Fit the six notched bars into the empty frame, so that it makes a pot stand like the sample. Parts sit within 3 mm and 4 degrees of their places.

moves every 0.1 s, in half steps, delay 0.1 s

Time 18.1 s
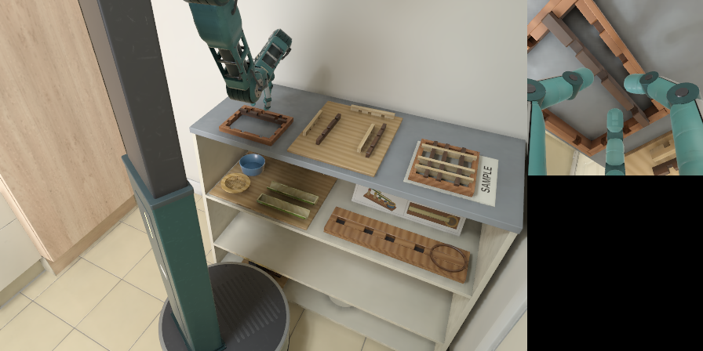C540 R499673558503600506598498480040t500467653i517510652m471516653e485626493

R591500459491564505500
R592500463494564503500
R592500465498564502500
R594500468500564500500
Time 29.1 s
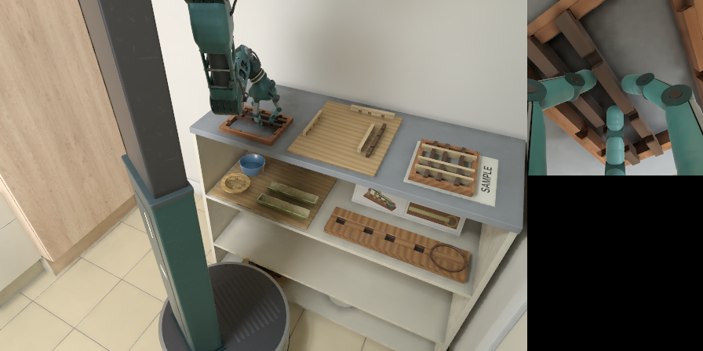C540 R494685546497600493400497498034t500469651i515509654m476514650e472630485

Rt500500501i501501499m498501502
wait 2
Rm500500502
hold
Rm500500501
Rm500500499
R502500500
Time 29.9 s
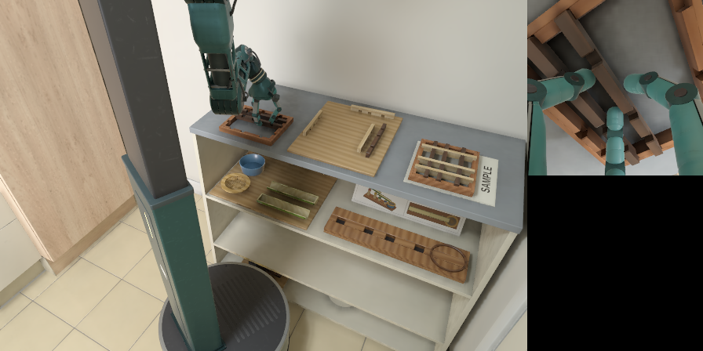C540 R494685546497600492400497498037t500469652i517510653m473515653e472630485

R502486500m498501498
R506468499
R527450493502504498500m499500499
R556444482502508498500m500500501
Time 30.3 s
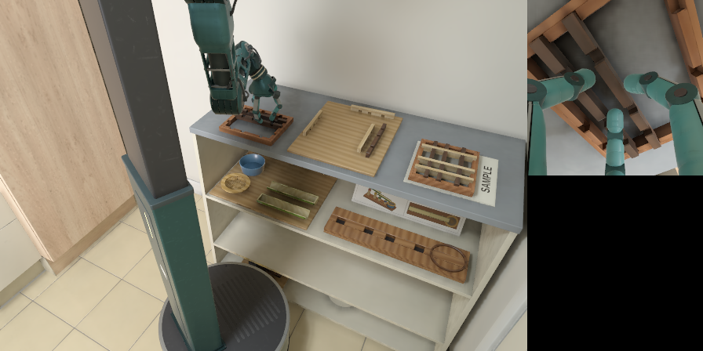C540 R497679546498600493400498499039t500469652i517510653m472516651e472630485

R588462469500514498500m501499501
R610486463500516498500
R621500460502518498500
R623500461502518498500
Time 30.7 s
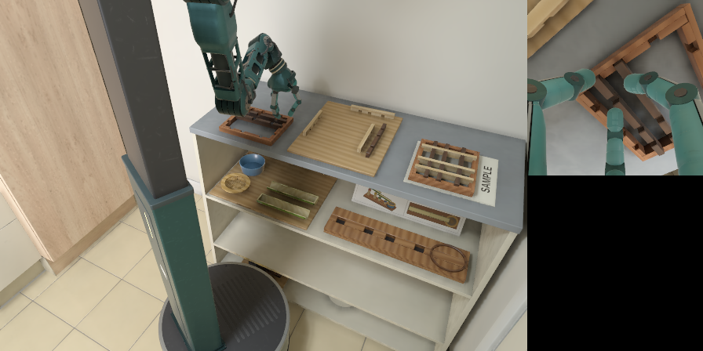C540 R518675539498600494401498510038t500469652i517510653m473516652e478630484

R621500460502518496500
R621500460502520496500
R621500460502520496500
R623500461502518496500
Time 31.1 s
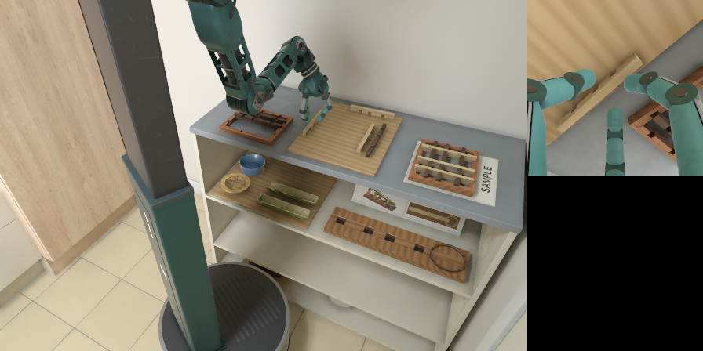C540 R543674530498600496403499524038t500469652i517510653m473516652e488628485

R623500461502518496500
R621500460502518496500
R621500460502518496500
R621500460502518496500
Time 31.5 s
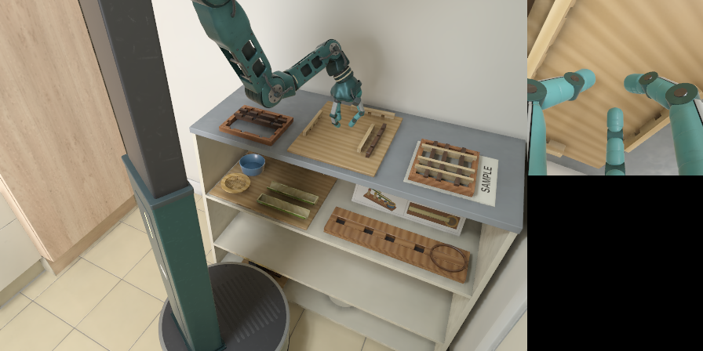C540 R569675522499600498407500537038t500469652i517510653m473516652e502622488

R621502462502520496500
R614506464502518498500
R579514476502512498500
R539520488
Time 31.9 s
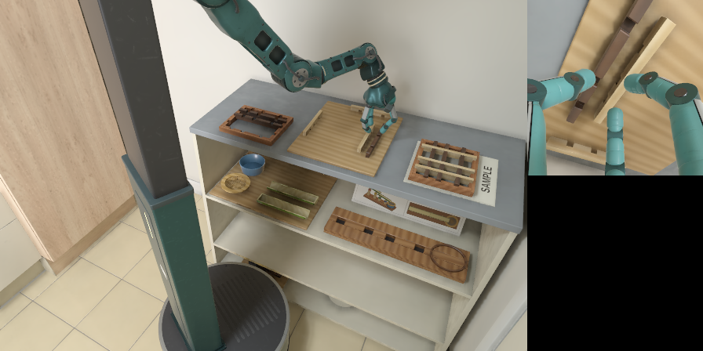C540 R591676514499600500412499548038t500469652i517510653m473516652e519611490

R510516499
hold
hold
hold
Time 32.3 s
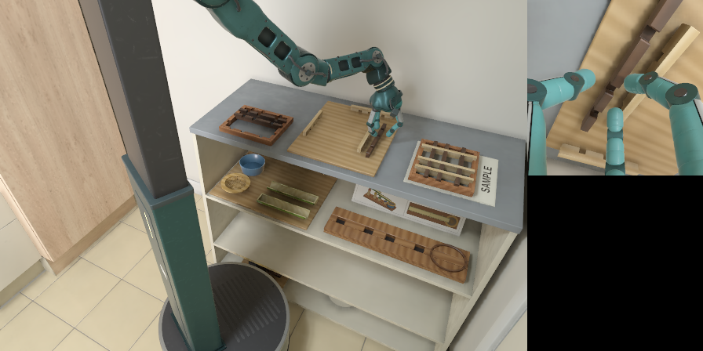C540 R593678514500600500412500548038t500469652i517510653m473516652e521610491

hold
hold
hold
R500500500
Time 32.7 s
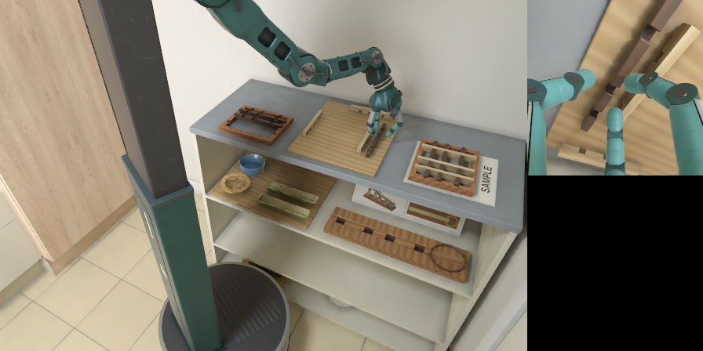C540 R593678514500600500412500548038t500469652i517510653m473516652e520610491

hold
R502500500
hold
hold
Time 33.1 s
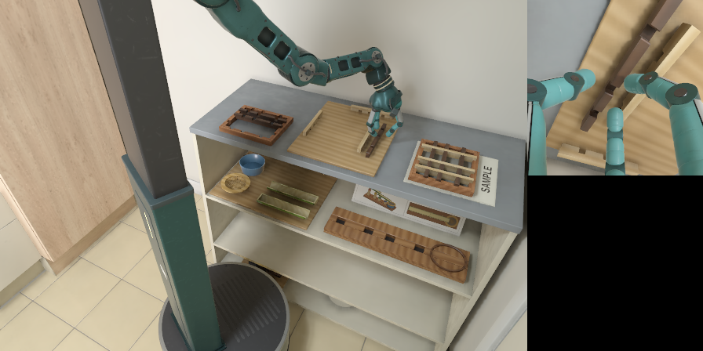C540 R593678514500600500412500548038t500469652i517510653m473516652e521609491

Rt500505502i504502499m494504500
hold
Rt500506501i504502499m494504500
Rt500509499i505503500m496502500
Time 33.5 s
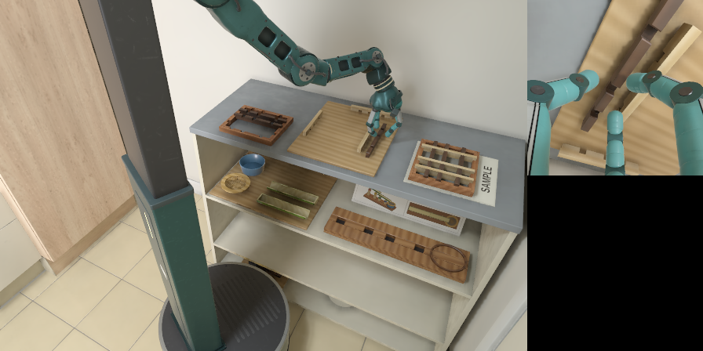C540 R593678514500600500412500548041t500474654i520512652m467519652e521609491

Rt500509499i506503500
Rt500507499i506504501
Ri506504500
Ri507504501
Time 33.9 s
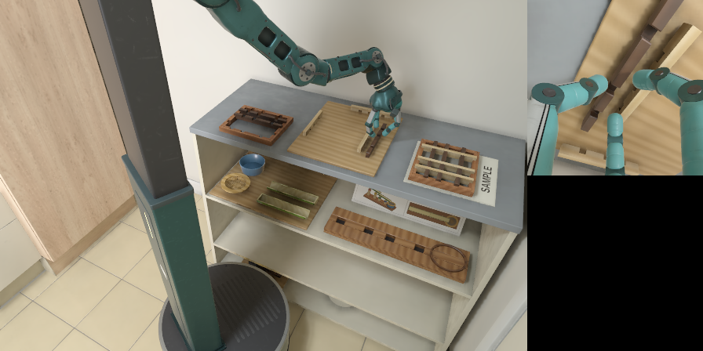C540 R593678514500600500412500548042t500483653i527515652m465520652e521609491

Rt500501500i507504500
Ri506504500
hold
hold
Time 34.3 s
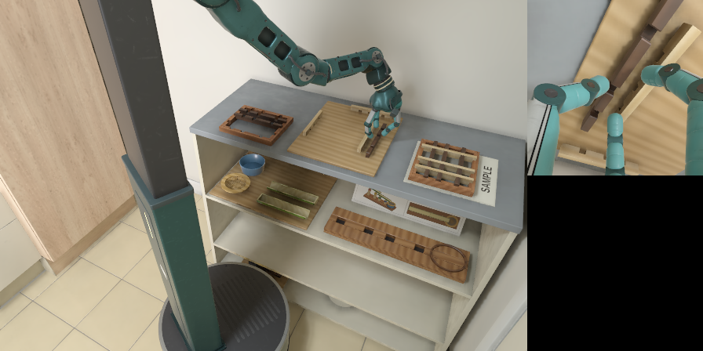C540 R593678514500600500412500548047t500484653i534520652m465520652e521609491

hold
hold
R498500500
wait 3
R500508498500502500500
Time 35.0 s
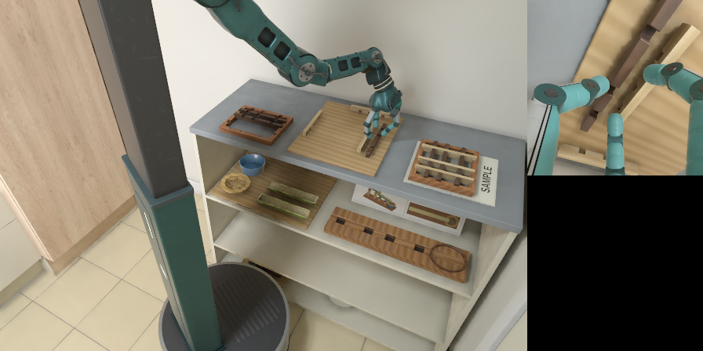C540 R593678514500600500412500548047t500484653i535520652m465520652e521610491

R500516496
R502522496
R500524498
R500520500
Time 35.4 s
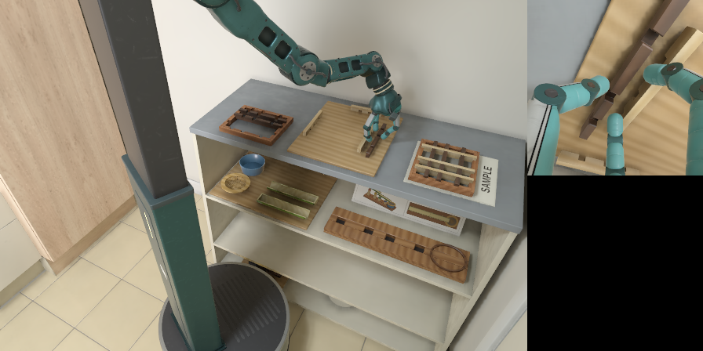C540 R593682514500600500413500549047t500484653i535520652m465520652e522609491

R500514500
R500508502
hold
R500500500
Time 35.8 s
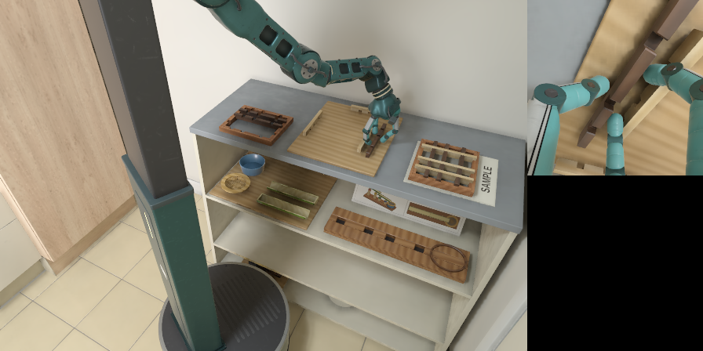C540 R593684514500600500413500549047t500484653i535520652m465520652e522608491

hold
Rt500508499i495497500m504497500
Rt500509498
Rt500510497i496498500
Rt500507497
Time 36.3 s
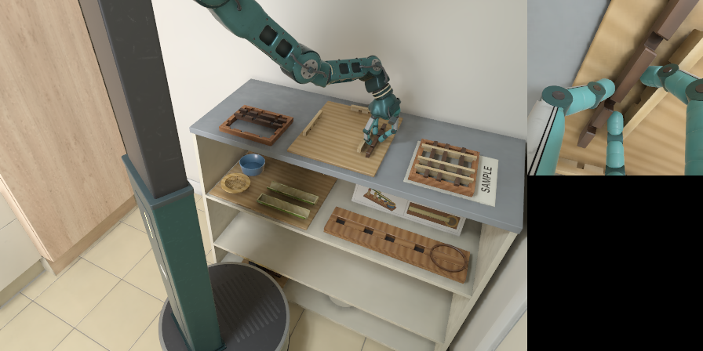C540 R593684514500600500413500549037t500492651i531518652m469518653e522608491

Rt500510496i498499500m502499500
Ri497498500m503498500
Rt500509497i496498500m505497500
Ri495497500m506497499
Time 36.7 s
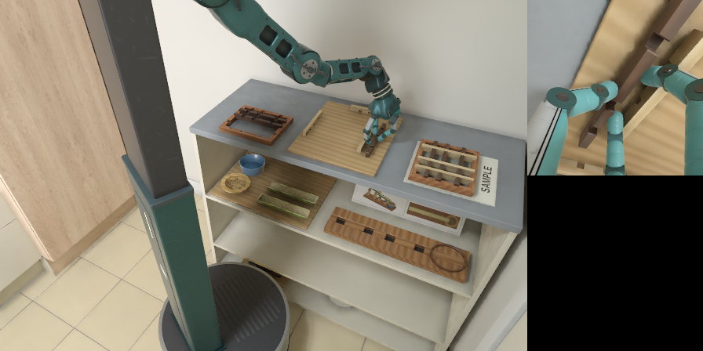C540 R593684514500600500413500549036t500494651i531518653m469518653e522608491

Ri494497499m507496498
Ri493496498
hold
hold
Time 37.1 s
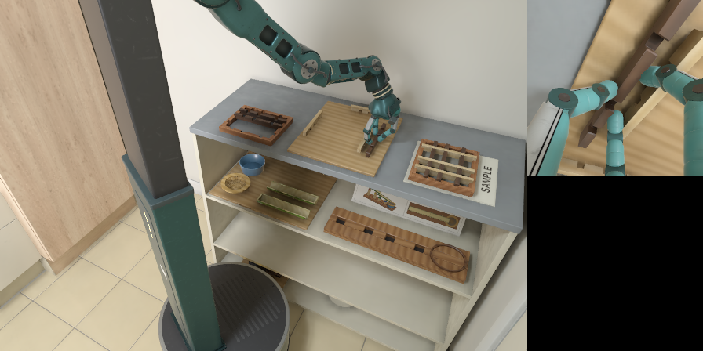C540 R593684514500600500413500549035t500494652i530518653m469518653e522608491

R500488500
R496472502
R483452504500494500500
R461444510500484500500
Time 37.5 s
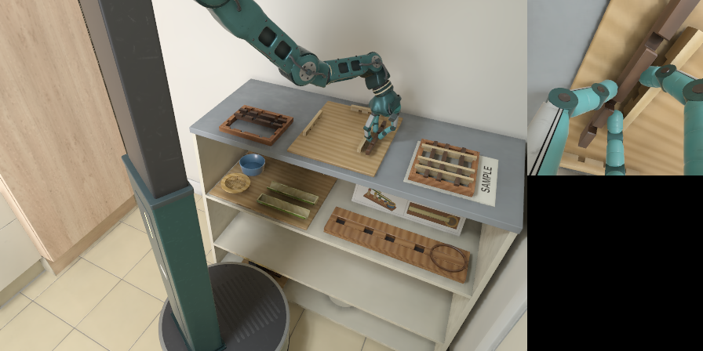C540 R592679514500600500412500547035t500494652i530518653m469518653e519611490

R424460516500468500500
R393482523498456500500
R376496527498450502500
R376500529500448502500
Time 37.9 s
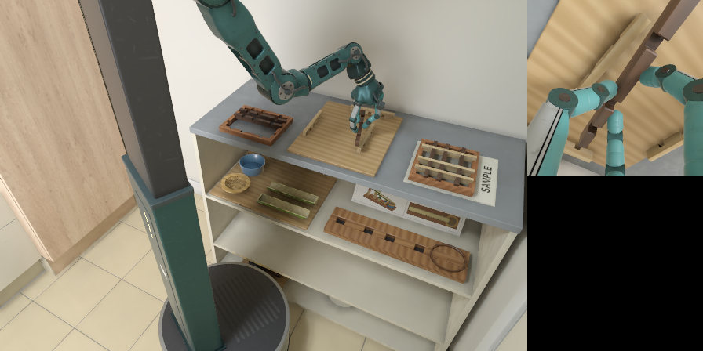C540 R572673519501600499402501521035t500494652i530518653m469518653e501624485

R374502529500446502500
R376502527500446502500
R374502527500448502500
R374502529500448502500
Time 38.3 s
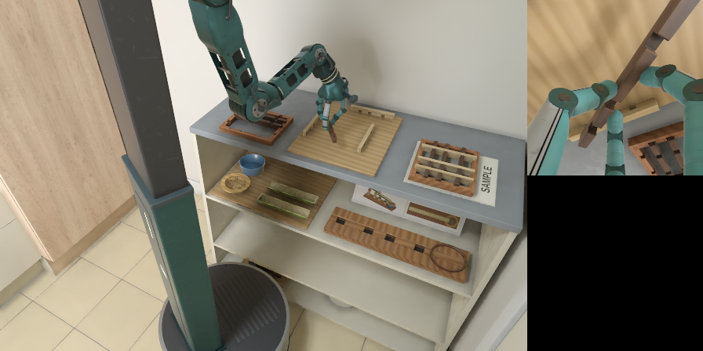C540 R546673524501600499401501483035t500494652i530518653m469518653e483631476

R374502529500448502500
R376502529502446502500
R376502529502446504500
R376502529500448504500
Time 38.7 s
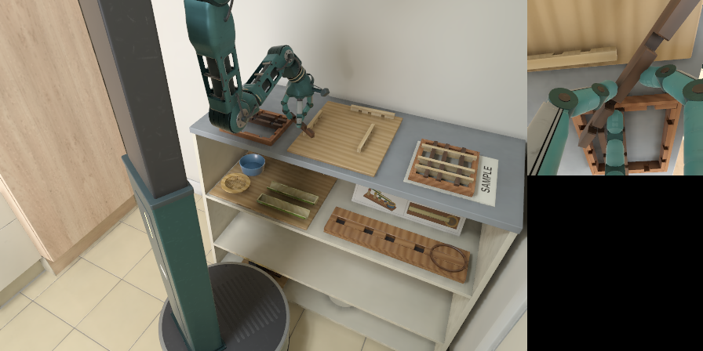C540 R520673530501600500415500447035t500494652i530518653m469518653e472633467

R374502529500448502500
R374504529500448502500
R376510529500448502500
R387518526500452502500
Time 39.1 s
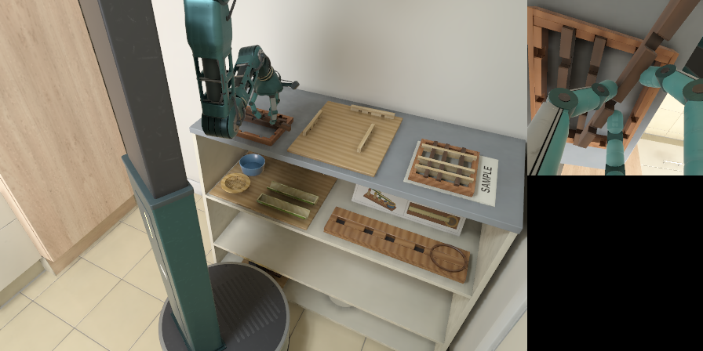C540 R494674536501600499440500420035t500494652i530518653m469518653e469633461

R428526519502470504500
R471530507502488504500
R496522502
R500510500
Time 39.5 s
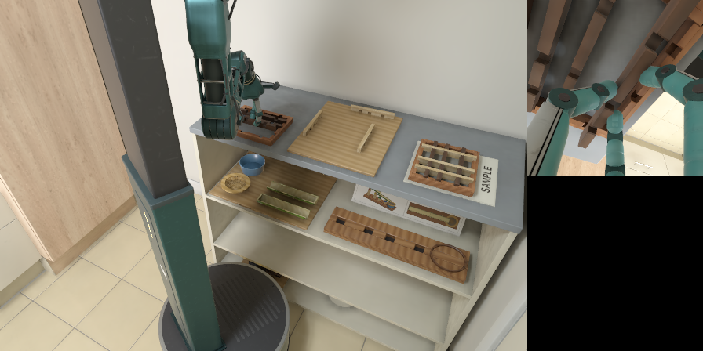C540 R485679539500600499452499412035t500494652i530518653m469518653e469633459

hold
hold
R500502502502500502500
R500506502504500504500
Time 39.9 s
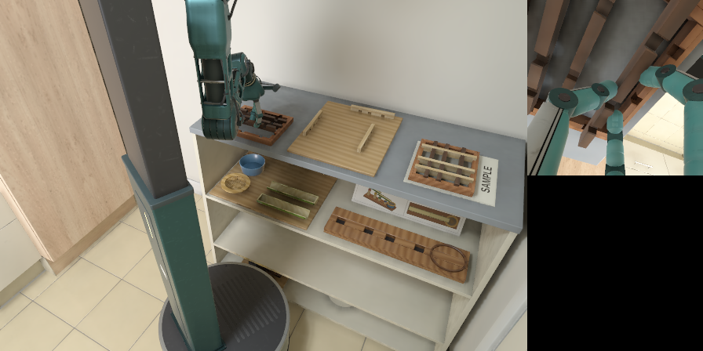C540 R485680539499600500452500412035t500494652i530518653m469518653e469633459

R500508500504500504500
R500508498502500504500
R500508498502500502500
R500506500
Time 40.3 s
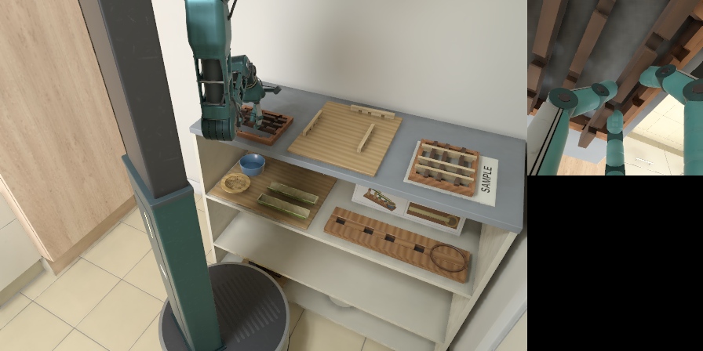C540 R485681539496600502452500412035t500494652i530518653m469518653e469633458

R502504498
R504502498
R502504498498500498500
R500506500498500496500
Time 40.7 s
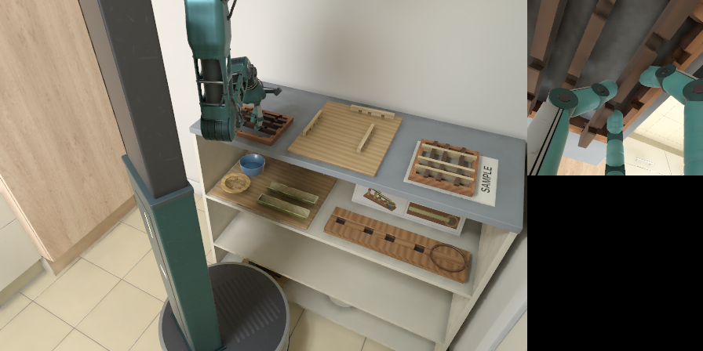C540 R485682538497600502452500412035t500494652i530518653m469518653e469633457

R498508502496500496500
R498510502496500496500
R498512502
R500510500
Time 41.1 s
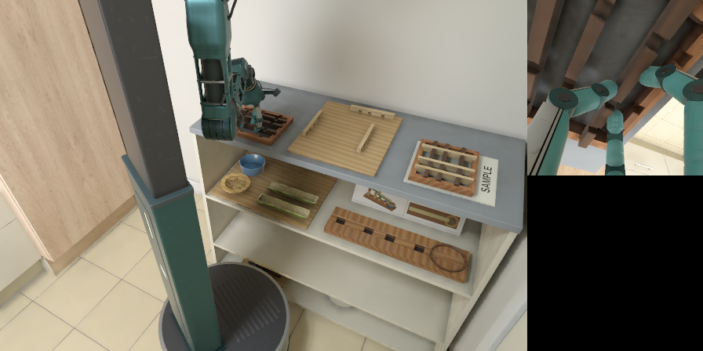C540 R485684539500600500452499412034t500494652i530518653m470518653e469633458

hold
R500502500
R500502500
hold
Rt500495499i504502500m496502500
Ri507504500m493504500
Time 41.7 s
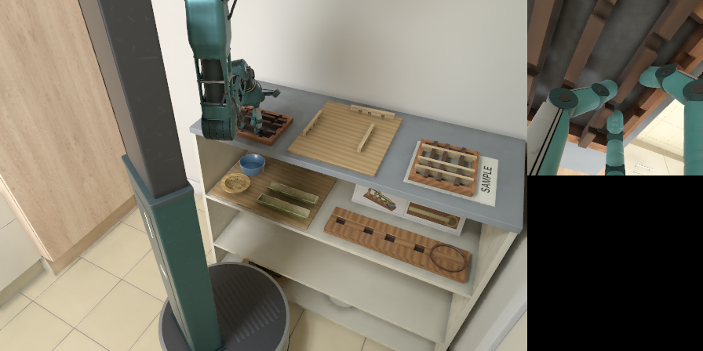C540 R485685539500600500452500412034t500494652i530517653m470518653e469633458

Rt500495499
Rt500493500
Rt500495501i501500500m499500500
Ri499499500m501499500
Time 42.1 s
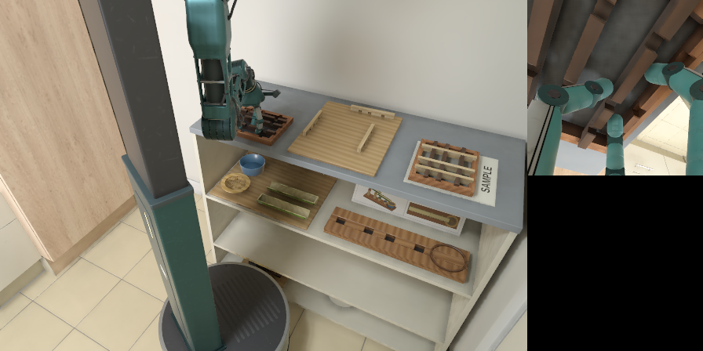C540 R485685539500600500452500412049t500486651i537521653m463521653e469633458

hold
hold
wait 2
R500484500
R504468498500502500500
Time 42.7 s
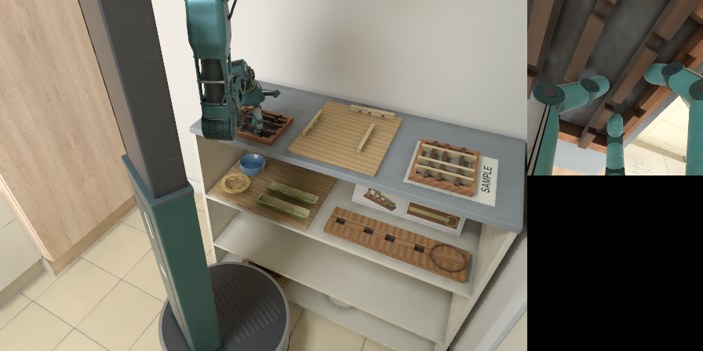C540 R485684538500600500452499412049t500484652i535520653m464521653e469633458

R529452493500514500500
R560448484500528500500
R591464475500540500500
R610486469500550498500
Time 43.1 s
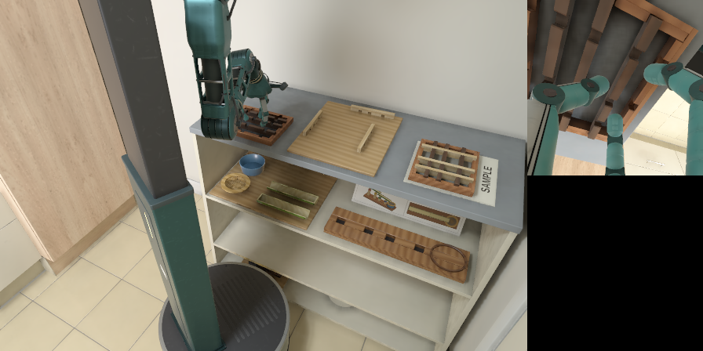C540 R496675536499600500437500422049t500484652i535520653m464521653e469633460

R618498466500554498500
R620500466498556498500
R620500466498556498500
R620500468500556498500
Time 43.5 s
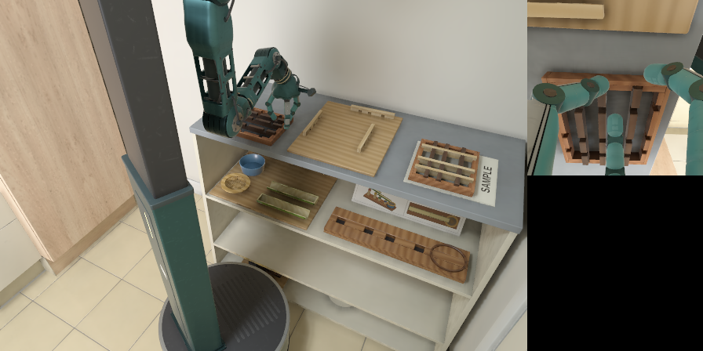C540 R521674528500600500412500453049t500484652i535520653m464521653e472633466

R620500468500554498500
R620500468498554498500
R620500466498556498500
R620500466498556498500
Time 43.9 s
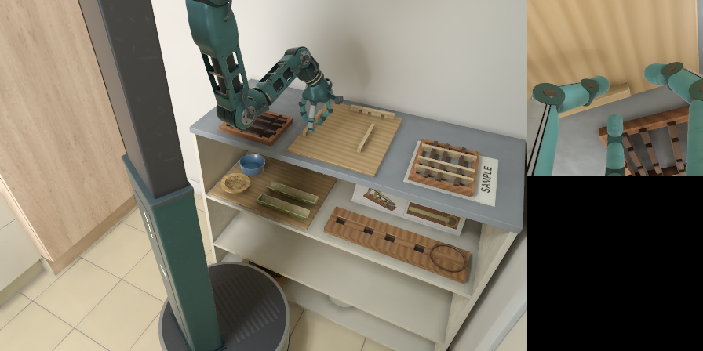C540 R546674521500600500400500491049t500484652i535520653m464521653e483631475

R620500468500556498500
R620500468500556498500
R620502468498554498500
R614504470498552498500
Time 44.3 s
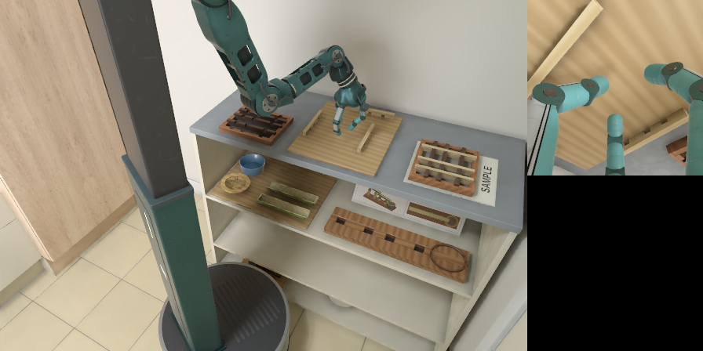C540 R571674514500600500405500531049t500484652i535520653m464521653e500625483

R581514478500536498500
R541520490500518498500
R512516497
hold
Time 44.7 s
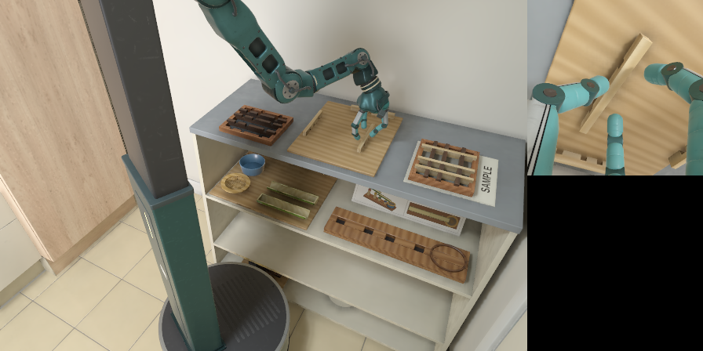C540 R582678511500600500412500547049t500484652i535520653m464521653e510619486

R498500500500500500500
hold
R502500502
R508496515
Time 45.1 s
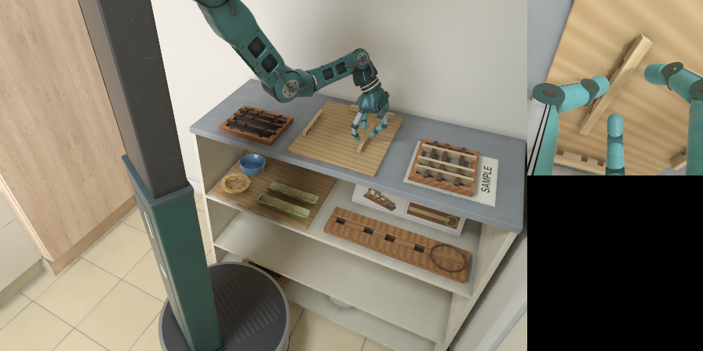C540 R582678511500600500412500547049t500484652i535520653m464521653e510619486

R515488532
R525488549
R528498555498502500500
R522508542
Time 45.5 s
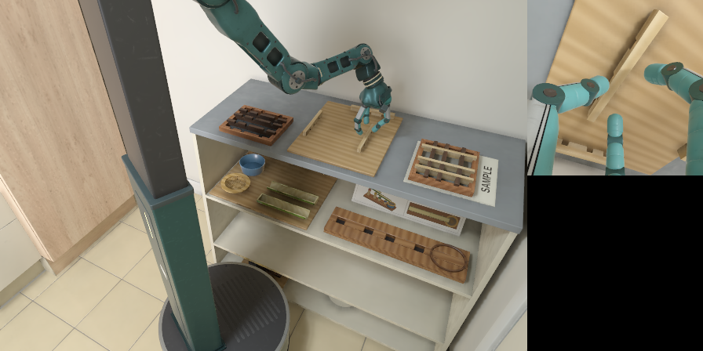C540 R587676520500600500412500547049t500484652i535520653m464521653e516612493

R510514521
R502510504
hold
hold
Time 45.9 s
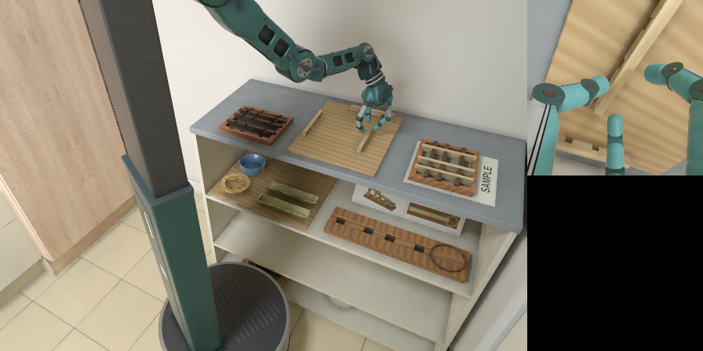C540 R588678523500600499412500548049t500484652i535520653m464521653e519609495

hold
Rt500502501i503502500m497502500
hold
Rt500502500
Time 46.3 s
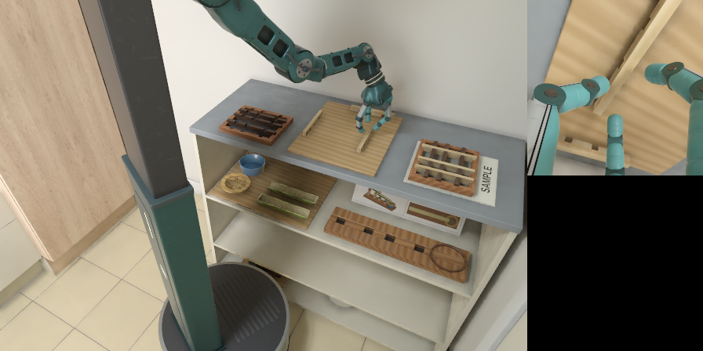C540 R588678523500600500412500548051t500485653i537521653m463522653e519609495

hold
R500500500
hold
hold
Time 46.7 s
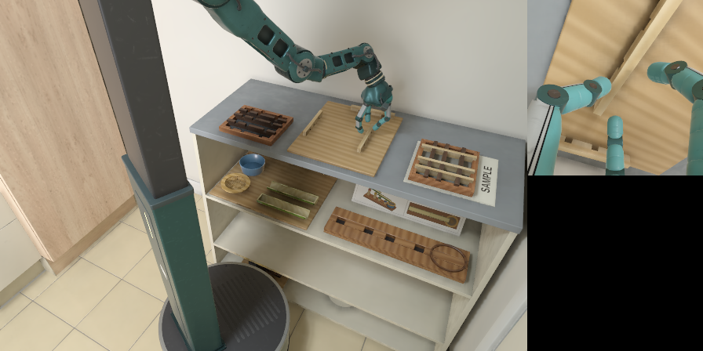C540 R588678523500600500412500548051t500486653i538522653m462522653e519609495

hold
hold
hold
R500508498
R500516496502498500500
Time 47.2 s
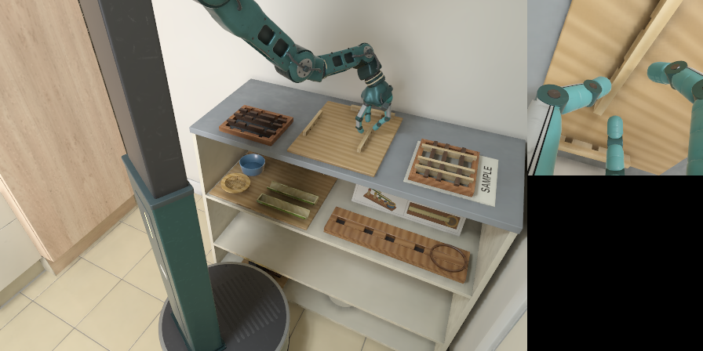C540 R588678523500600500412500548051t500486653i538522653m462522653e519609495

R502522498
R500524498
R502520500
R500516500
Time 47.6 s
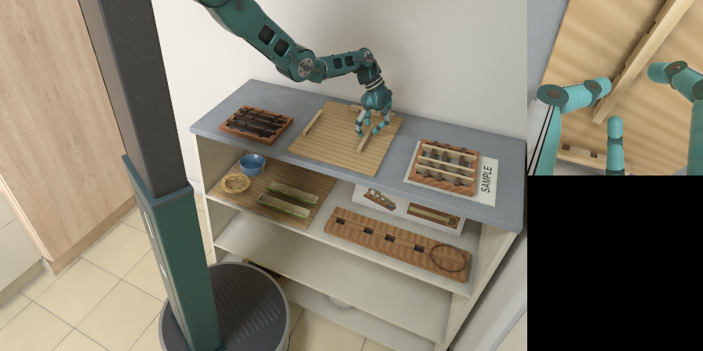C540 R588683522500600500412500547052t500486653i538522653m462522653e520608495

hold
hold
hold
R500500500t500511497i494496500m507496500
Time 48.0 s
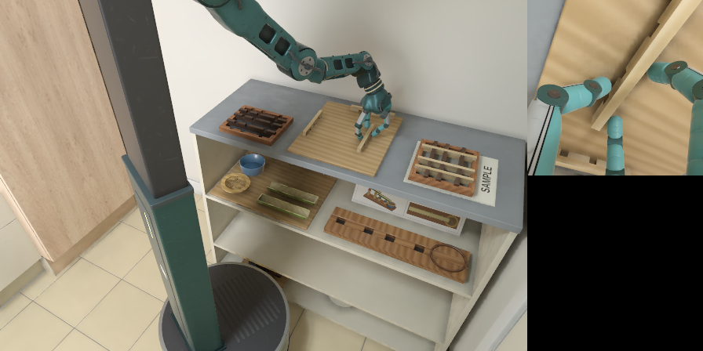C540 R588684522500600500412500547052t500486653i538522653m462522653e520608495

hold
Rt500510496
Rt500508496i496498499
Rt500510495i494497499m505497499
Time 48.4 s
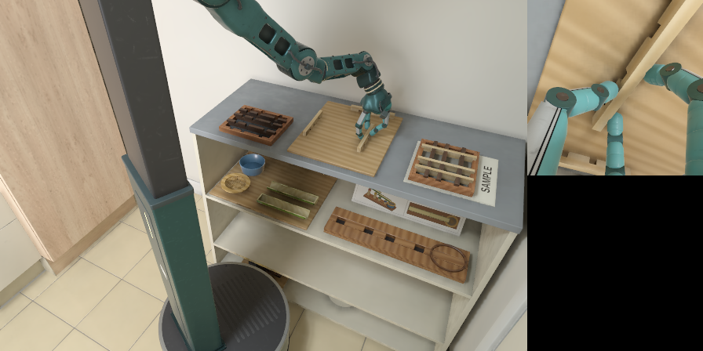C540 R588684522500600500412500547039t500495650i534520653m466520653e520608495

Rt500511494i492496498m506496498
Rt500511494i491495498m508495498
Rt500512494i491495498m509495498
Ri491495498m509495498
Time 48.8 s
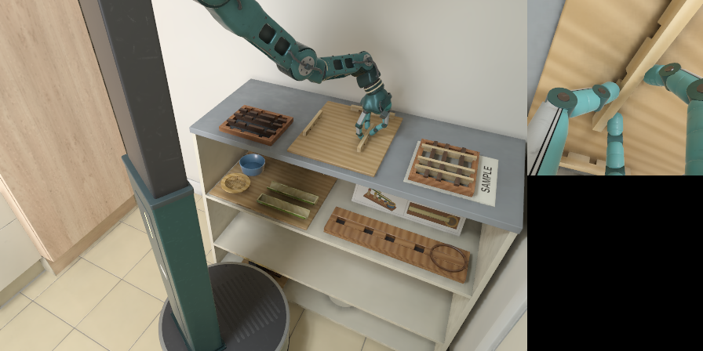C540 R588684522500600500412500547037t500496650i533519653m467519653e520608495

hold
hold
R500486500
R498472502
